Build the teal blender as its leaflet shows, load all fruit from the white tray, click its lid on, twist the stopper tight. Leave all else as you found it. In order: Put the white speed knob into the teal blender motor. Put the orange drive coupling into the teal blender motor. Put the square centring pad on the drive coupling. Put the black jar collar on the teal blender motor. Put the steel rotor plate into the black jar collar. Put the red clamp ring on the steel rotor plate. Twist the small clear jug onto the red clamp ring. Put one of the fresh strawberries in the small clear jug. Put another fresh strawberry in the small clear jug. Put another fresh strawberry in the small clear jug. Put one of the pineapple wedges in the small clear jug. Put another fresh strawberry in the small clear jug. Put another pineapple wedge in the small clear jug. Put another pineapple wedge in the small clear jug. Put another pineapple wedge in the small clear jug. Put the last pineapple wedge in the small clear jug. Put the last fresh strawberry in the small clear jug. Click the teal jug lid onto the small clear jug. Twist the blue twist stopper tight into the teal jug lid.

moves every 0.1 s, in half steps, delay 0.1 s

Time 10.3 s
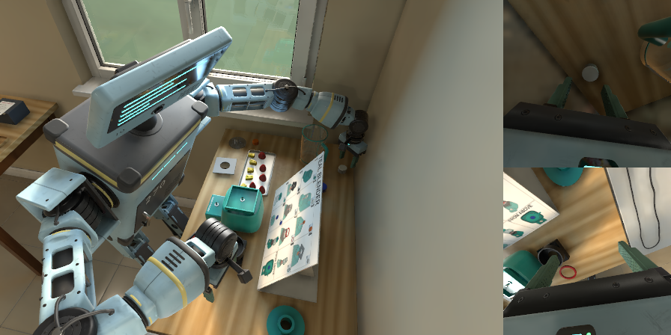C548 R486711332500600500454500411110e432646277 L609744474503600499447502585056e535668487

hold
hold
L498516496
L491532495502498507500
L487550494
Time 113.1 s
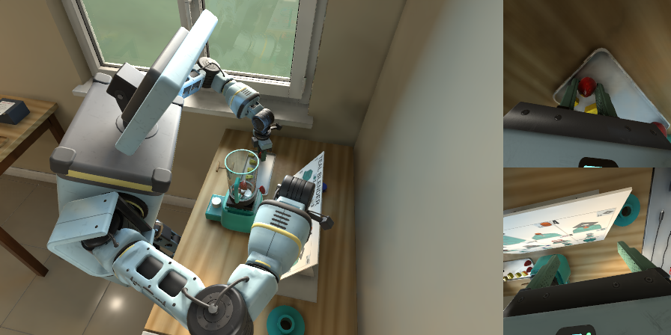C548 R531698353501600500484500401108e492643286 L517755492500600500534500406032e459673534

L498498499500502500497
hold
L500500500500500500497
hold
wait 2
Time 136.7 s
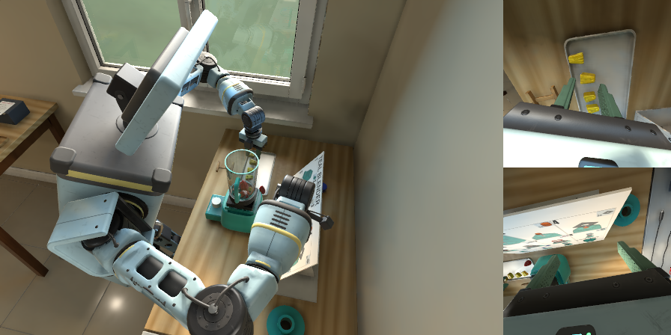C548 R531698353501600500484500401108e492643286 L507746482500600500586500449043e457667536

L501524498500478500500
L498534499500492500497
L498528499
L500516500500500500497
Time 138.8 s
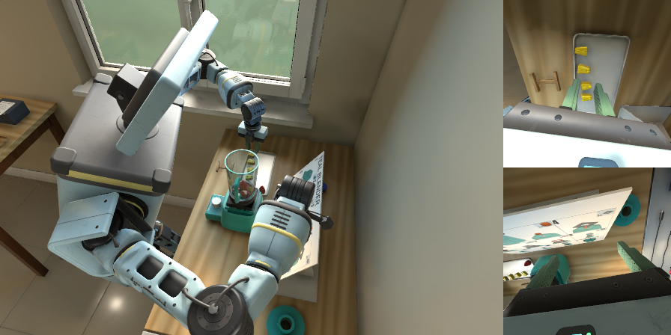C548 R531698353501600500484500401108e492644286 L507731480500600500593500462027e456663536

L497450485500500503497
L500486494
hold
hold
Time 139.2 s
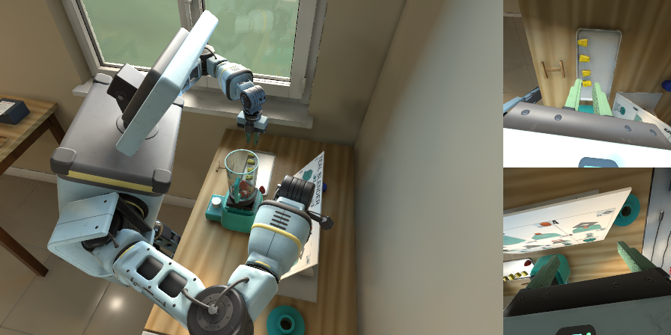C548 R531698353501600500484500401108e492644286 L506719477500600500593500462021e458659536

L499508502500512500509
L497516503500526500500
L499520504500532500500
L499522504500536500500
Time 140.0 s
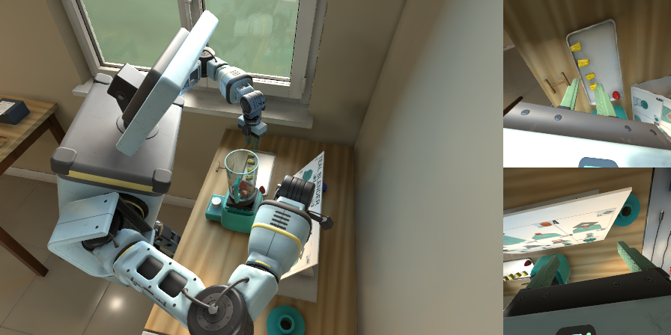C548 R531698353501600500484500401108e492644286 L506725478499600500572500431030e457662536

L500522506501538498500
L499524504500536500500
L499524504500536500500
L498524506500538500500e495502503
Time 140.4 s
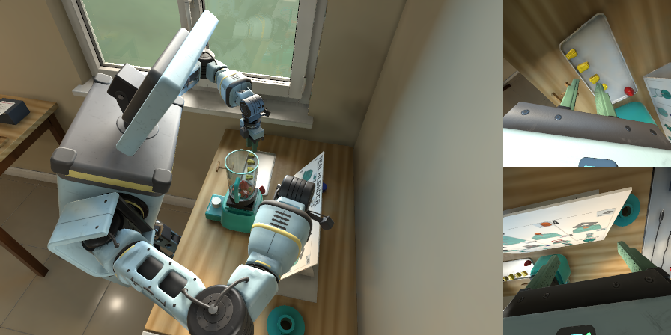C548 R531698353501600500484500401108e492644286 L506730479500600500550500413030e456664536

L498522506500538500500e495500503
L499520504500536500500e499502502
L498524506500536500500e500502500
L499522504500536500500e496508502
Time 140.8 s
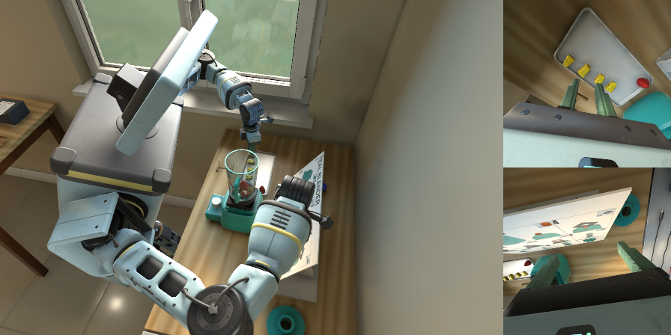C548 R531698353501600500484500401108e492644286 L505736481500600500523500403030e456665537

L499522504500538500500e496508502
L499524504500536500500e500504500
L499522504500532500500
L499514504501526498500
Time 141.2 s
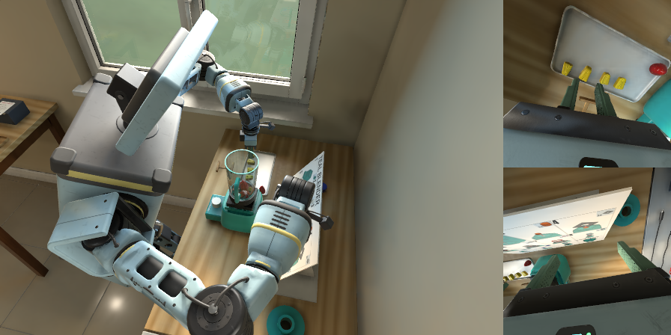C548 R531698353501600500484500401108e492644286 L505741482500600500495500400030e455666537

L497510503500514500500
L500502500500504500500
hold
hold
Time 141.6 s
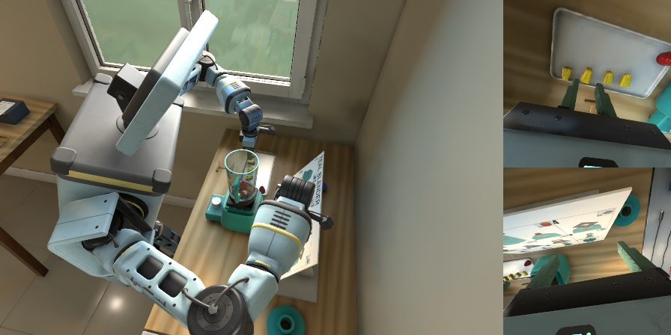C548 R531698353501600500484500401108e492644286 L505743482500600500482500402030e455666537

L500500500
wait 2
L500522503
L502544504
L500550503
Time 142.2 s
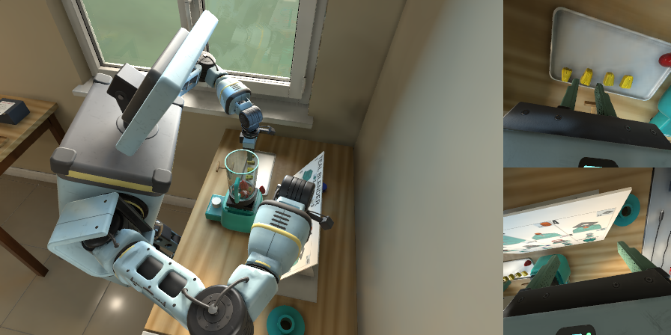C548 R531698353501600500484500401108e492644286 L505746483500600500482500402030e455667536

L502542501500500500497
L500530500
L500516500500500500497
L500506500500500500497
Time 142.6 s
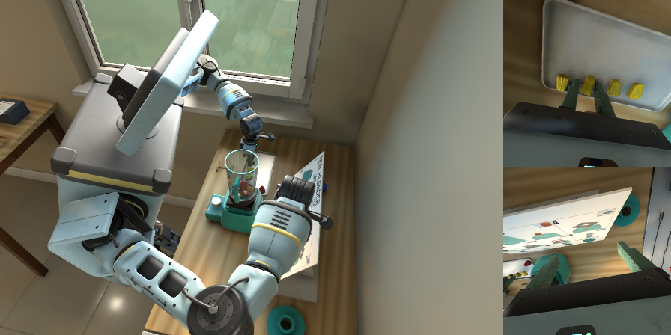C548 R531698353501600500484500401108e492644286 L505754483500600500482500402027e457671535

hold
L500500500500500500497
hold
L500498500500500500497
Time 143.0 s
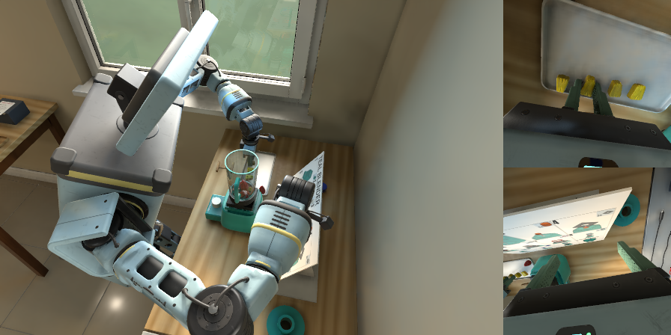C548 R531698353501600500484500401108e492644286 L505755483500600500482500402022e457671535

hold
L500500500498500499497
hold
L500500500500500500500
L500496500
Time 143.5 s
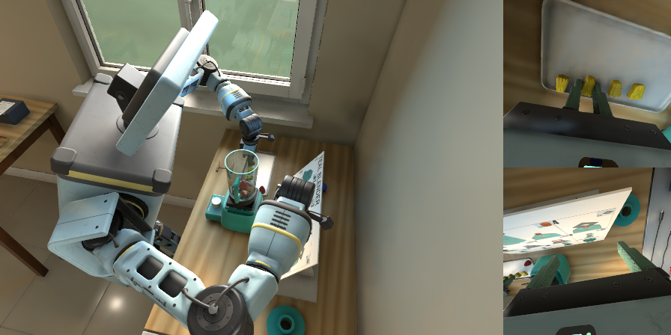C548 R531698353501600500484500401108e492644286 L505755483500600500482500402021e457671535

L500476500
L500452500
L500424497
L498402493e492464506
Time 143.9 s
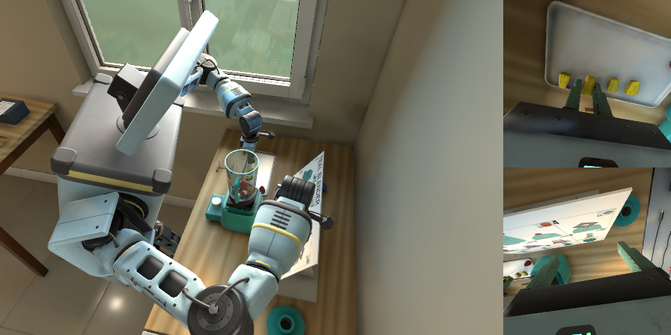C548 R531698353501600500484500401108e492644286 L505749483500600500482500402021e456669536

L498394487502500501500e496460505
L497394482e503464500
L497394473500500500497
L495396466
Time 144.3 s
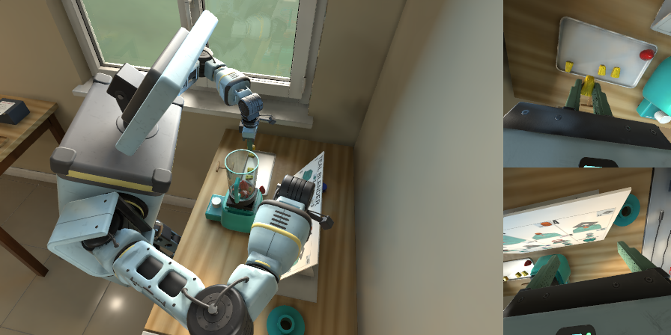C548 R531698353501600500484500401108e492643286 L505726480500600500482500402021e454661537

L494398458
L495404451
L494406442e545452470
L491410437
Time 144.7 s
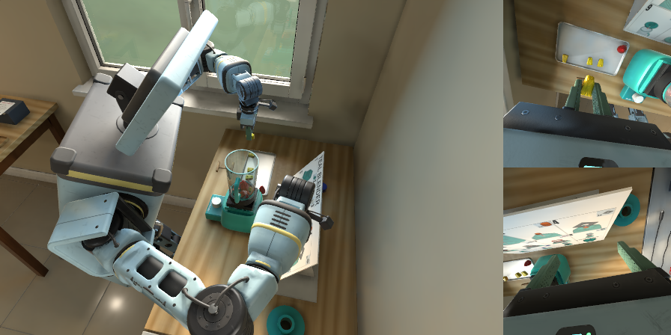C548 R531698353501600500484500401108e492644286 L504704471501600500482500402021e460654534

L491416431
L490424423
L490430417
L489436411e552446434
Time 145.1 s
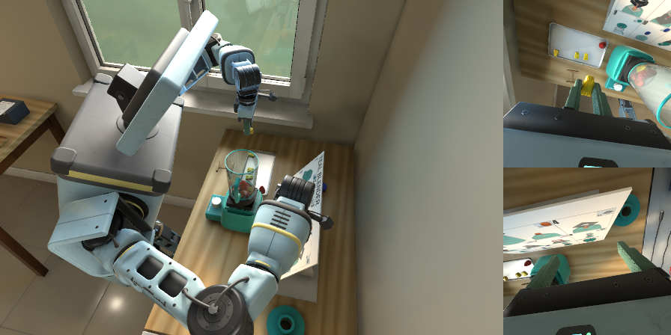C548 R531698353501600500484500401108e492644286 L502685456501600501482501402021e471643525

L488444404499500502500e549442426
L487454402
L487470399
L488482397e541466413
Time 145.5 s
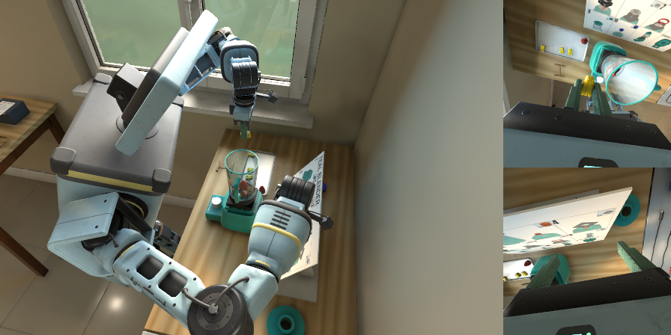C548 R531698353501600500484500401108e492644286 L500674439500600501482501402021e483632509

L490504414
L493528435
L496558462
L499580483e519532487
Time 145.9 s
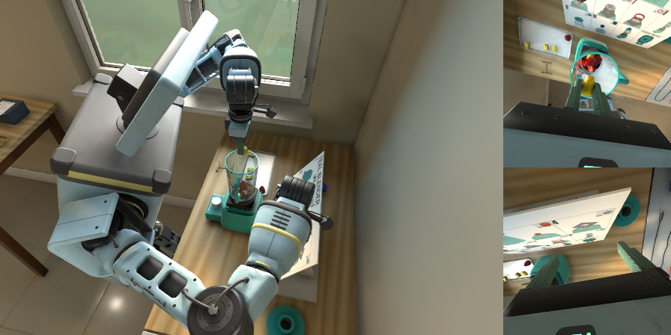C548 R531698353501600500484500401108e492644286 L498672418500600501482501402021e491627492

L500592494e517540502
L501590498e514546502
L500572500e511536502
L500548500500500500509
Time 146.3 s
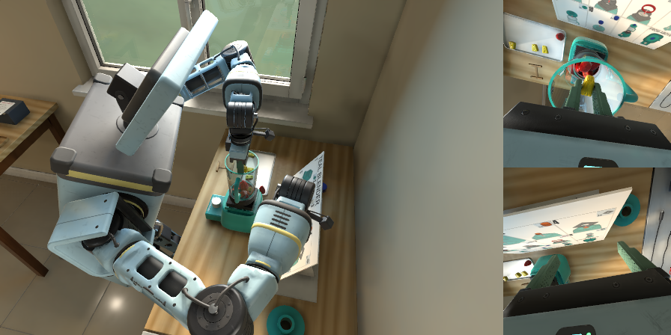C548 R531698353501600500484500401108e492644286 L497692415500600501483500402021e495636491

L500524500
L500506500
hold
hold
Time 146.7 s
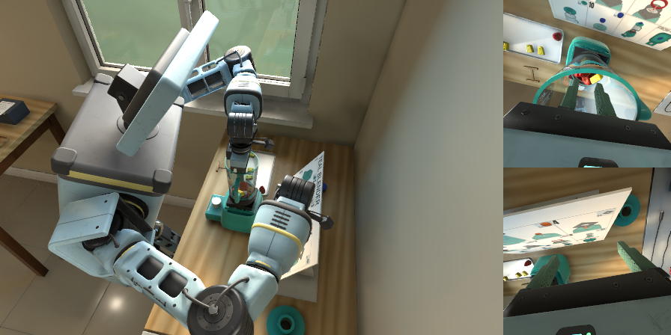C548 R531698353501600500484500401108e492644286 L497699415500600501483501402030e496639491

hold
L500478500
L500454500
L500428500
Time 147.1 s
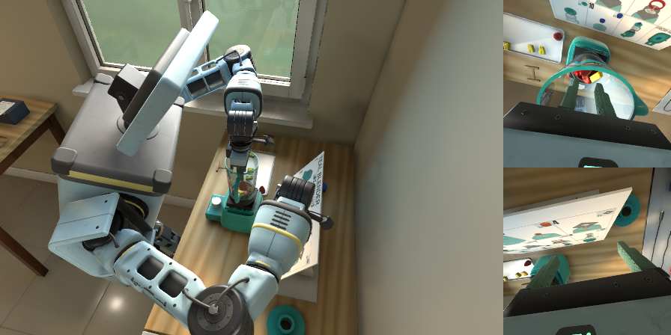C548 R531698353501600500484500401108e492644286 L497695415500600500483500402030e496638491

L500410503e483456501
L501414511e478452507
L502430525
L505452549
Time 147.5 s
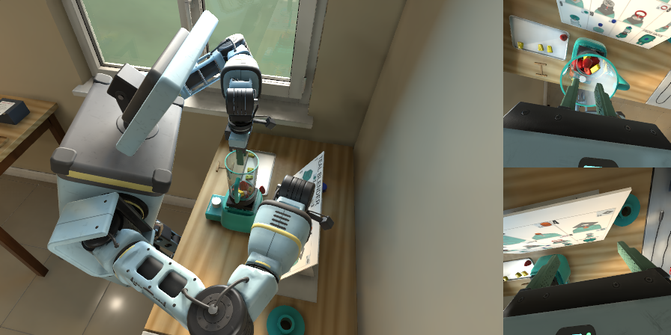C548 R531698353501600500484500401108e492644286 L497678416500600500482500402030e492630492

L508468573
L512488593
L513504601e452522586
L513518604
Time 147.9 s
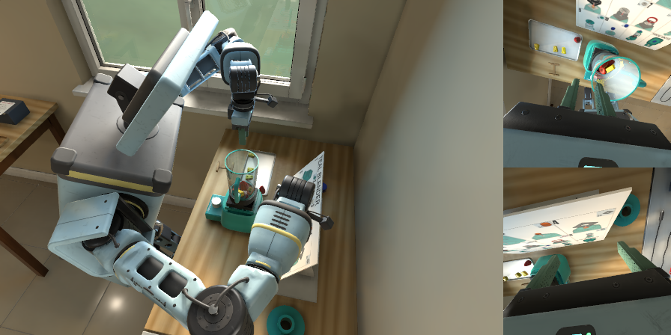C548 R531698353501600500484500401108e492644286 L499672433500600500482500402030e485630504

L512526603
L513536598
L512542596
L512552593e439542558
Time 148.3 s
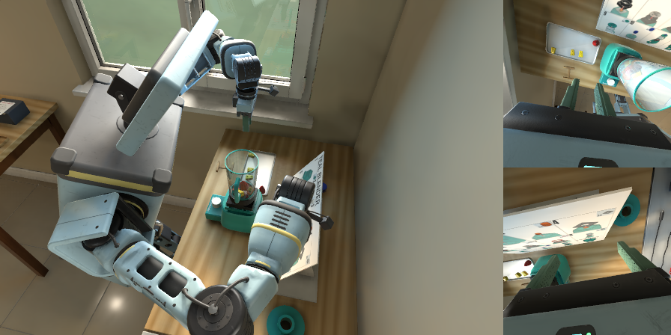C548 R531698353501600500484500401108e492644286 L502679455500600500482500402030e473639522

L510558586e440540551
L510564580e441538544
L510572577
L511578570
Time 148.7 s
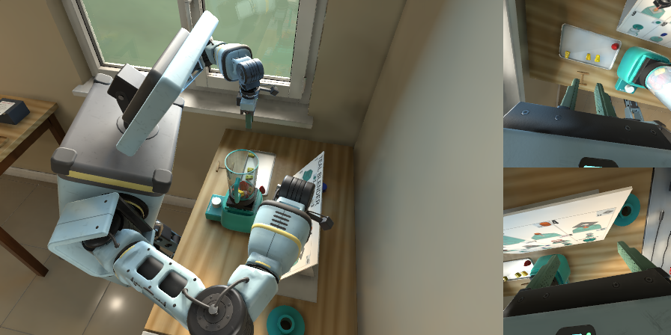C548 R531698353501600500484500401108e492644286 L504692474500600500482500402030e460649533

L507586562
L507590556
L506594548
L504598538
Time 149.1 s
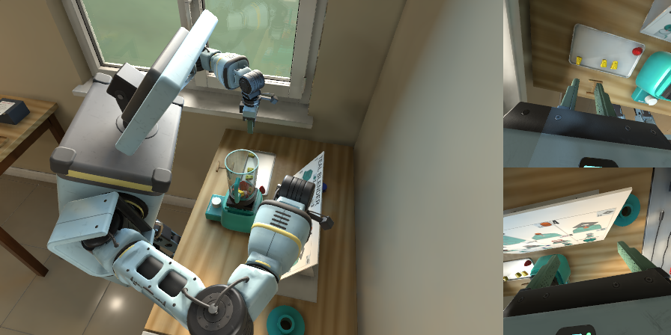C548 R531698353501600500484500401108e492643286 L505712487499600500482500402030e450657539

L504598530
L504600522
L504594514501502498500e503518500
L502574507e507512498
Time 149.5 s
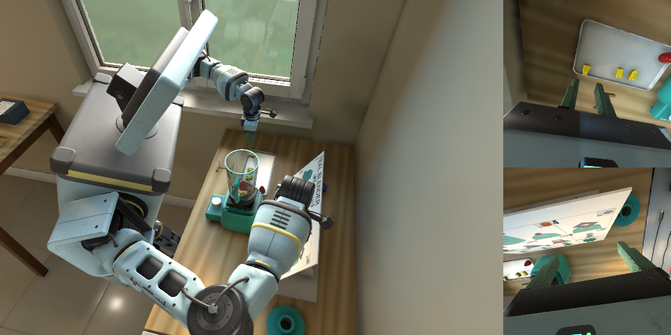C548 R531698353501600500484500401108e492643286 L506734493499600500482500402030e447663540

L502548501
L500524500
hold
L500500500
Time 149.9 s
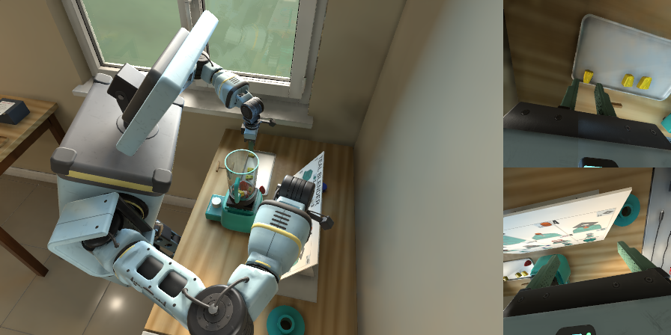C548 R531698353501600500484500401108e492644286 L506743494500600501482500402030e449666539

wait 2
L503522497
L505542497
L505550497
L503544500500500500497
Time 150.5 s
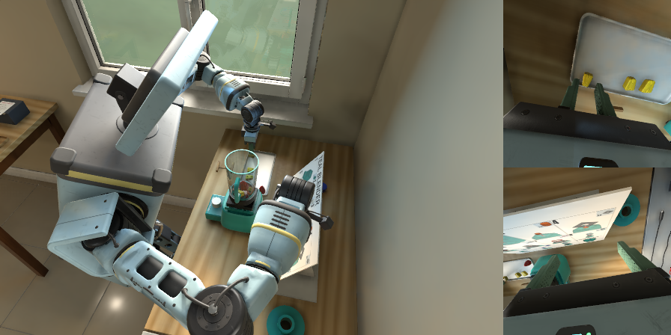C548 R531698353501600500484500401108e492644286 L507747493500600501482500402030e450667539

L500530500
L500514500498500499497
hold
L500500500500500500497
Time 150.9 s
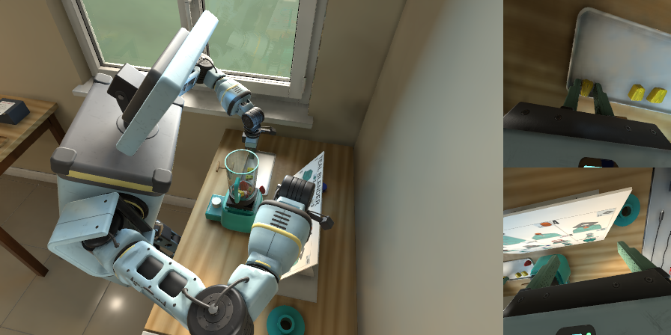C548 R531698353501600500484500401108e492644286 L507754493500600500482500402025e452670538

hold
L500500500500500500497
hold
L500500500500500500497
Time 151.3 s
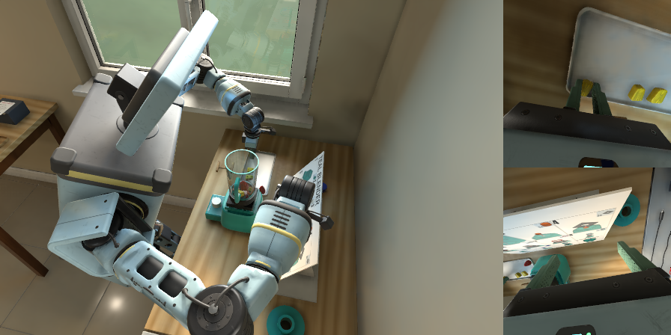C548 R531698353501600500484500401108e492644286 L507754493500600500482500402020e452670538

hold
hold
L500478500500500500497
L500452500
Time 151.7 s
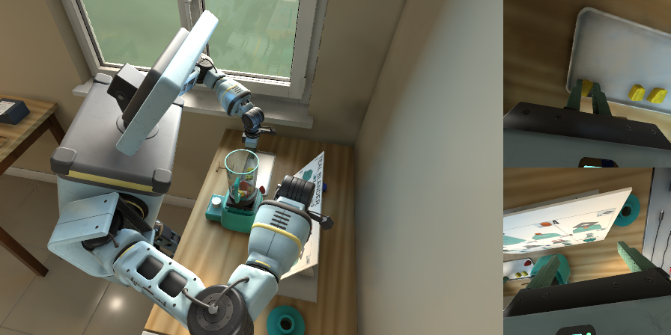C548 R531698353501600500484500401108e492644286 L507754493500600500482500402019e452670538

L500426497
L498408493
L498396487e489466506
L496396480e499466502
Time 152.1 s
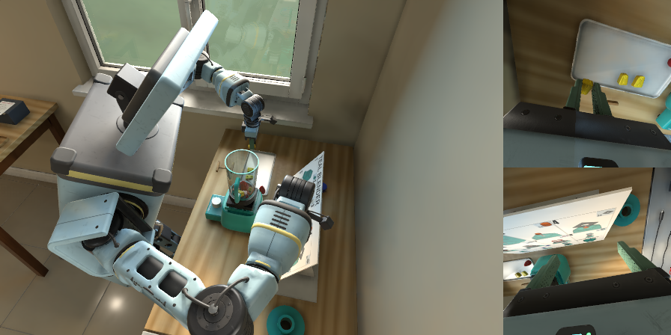C548 R531698353501600500484500401108e492644286 L507736492500600500481500402020e449666539

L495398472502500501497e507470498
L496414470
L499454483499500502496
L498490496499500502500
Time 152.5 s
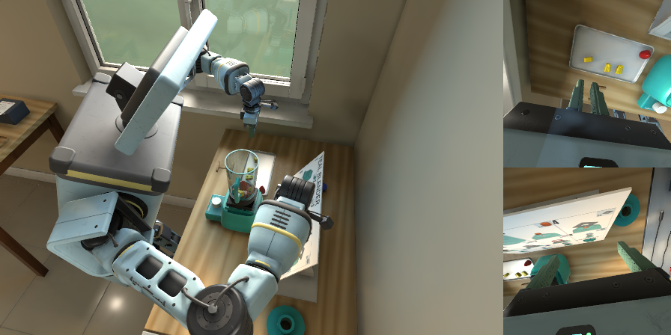C548 R531698353501600500484500401108e492643286 L506716487500600501481501402009e450659539

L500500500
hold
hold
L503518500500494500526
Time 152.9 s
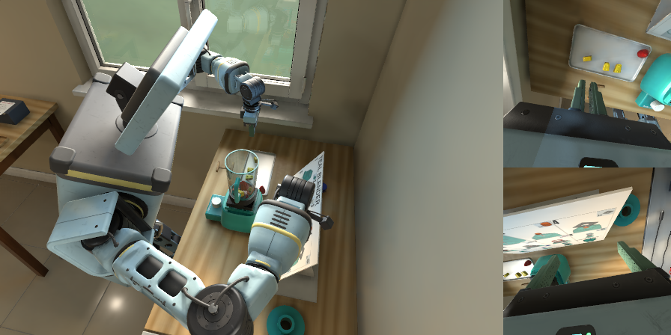C548 R531698353501600500484500401108e492643286 L506716487500600500481500402009e450659539

L506538500500488500500
L510560501500480500500
L513578503500472500500
L514586502500470500500
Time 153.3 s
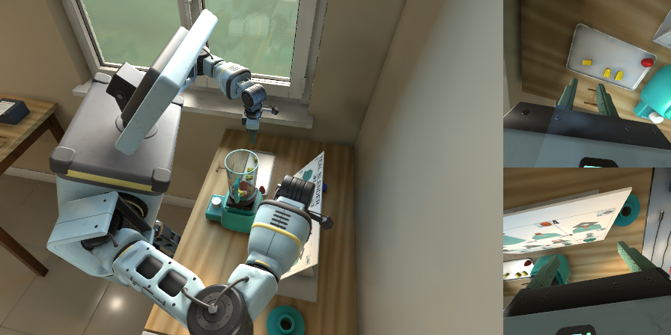C548 R531698353501600500484500401108e492643286 L508726487499600500493500400035e452661538

L513580501498474499500
L510562501498480499500
L506540500501486498500
L503518500501492498500
